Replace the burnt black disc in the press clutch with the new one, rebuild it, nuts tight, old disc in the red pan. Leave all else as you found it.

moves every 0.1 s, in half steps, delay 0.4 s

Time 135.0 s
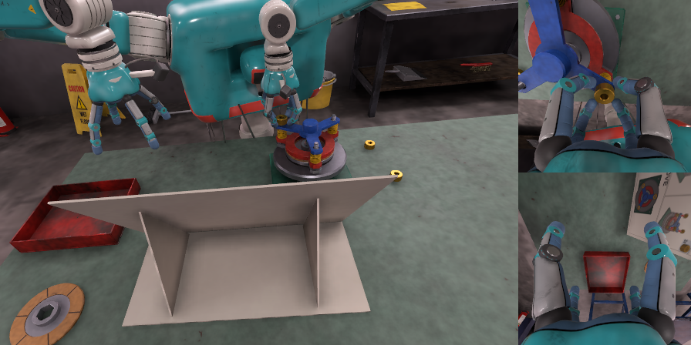C540 R432562365500600500433500426126t500427623i572500623m500572623r428500623e365510392 L505581401500600500436500423037t500525623i525500623m500474623r475500623e573509413

Lt500499500i495500500m500503500r505500500
Lt500496498i496500498m500504498r504500498
Lt500492496i491500495m500510495r509500495
Lt500488494i485500492m500515492r514500492
Lt500488494m500515493r515500493
L501498503500482500500
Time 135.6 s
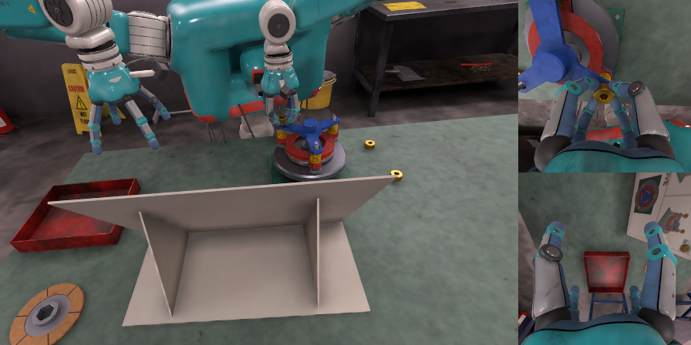C540 R432562365500600500433500426126t500427623i572500623m500572623r428500623e365510392 L505581401500600500436500423025t500518624i519500624m500480624r481500624e573509413

L501496503500450500500
L501496503500424500500e493476508
L501496503500406500500
L501494503498396499500
L501494503498394499500
L501494503500404500500
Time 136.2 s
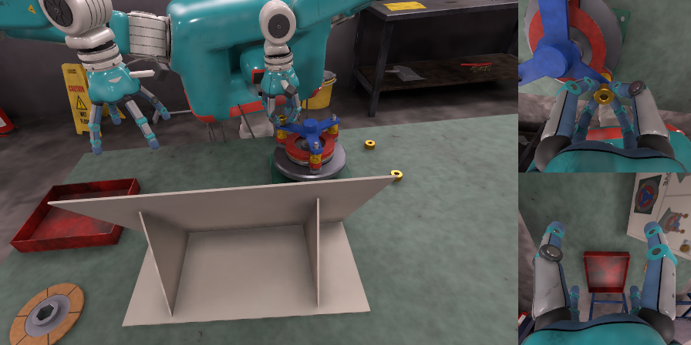C540 R432562365500600500433500426126t500427623i572500623m500572623r428500623e365510392 L505581401500600500450500414023t500517623i518500623m500481623r482500623e572508413

L498492503500424500500
L499492502500450500500
L498494503500476500500
hold
L498494503t500491495m500518491
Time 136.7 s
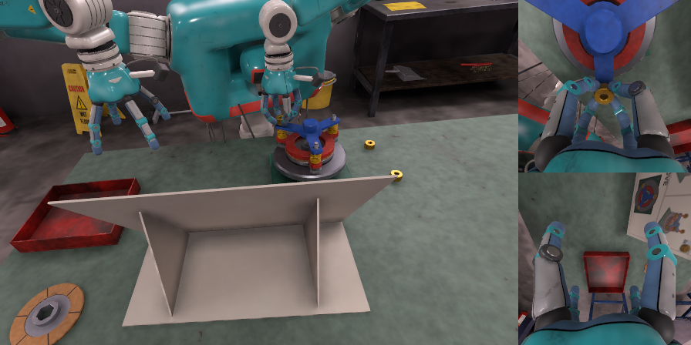C540 R432562365500600500433500426126t500427623i572500623m500572623r428500623e365509392 L505581401500600500536500407022t500516623i518500623m500481623r482500623e570501416

hold
L498482503m500517492
L502456504
L529446501
L571454498
